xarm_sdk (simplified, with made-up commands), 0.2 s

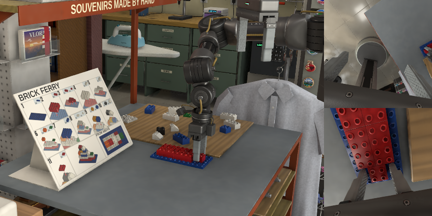R 412 -375 27, 0 0 -100, -69 -72 0, 43. L 458 5 447, 0 0 -100, 0 -100 0, 110. Base. Camera 992 965 639, -30 -91 -30, -95 31 3
right.set_servo_cartesian([412.1, -375.1, 27.3, -179.9, -0.2, -43.7])
right.set_gripper_position(335)
left.set_servo_cartesian([458.0, 4.8, 447.1, -179.9, 0.1, 0.0])
left.set_gripper_position(850)
base.move(0.0, 0.0, 0.0)

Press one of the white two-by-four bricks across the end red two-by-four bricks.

right.set_servo_cartesian([410.2, -376.3, 36.5, -179.8, -0.2, -43.7])
left.set_servo_cartesian([457.4, 5.1, 447.2, -180.0, 0.0, 0.0])
